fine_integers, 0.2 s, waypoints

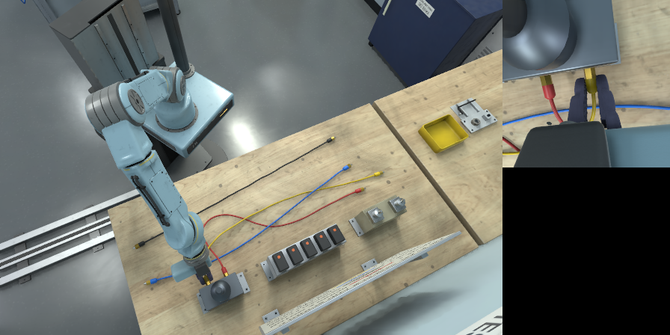R 548 -401 58, 50 -28 -82, -48 -88 0, 12. Camera 688 -394 975, -24 35 -91, 82 58 1
54843,-40081,5763,27721,-7077,8671,1232

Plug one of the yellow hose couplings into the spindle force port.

55367,-40324,5749,27669,-6938,8892,48
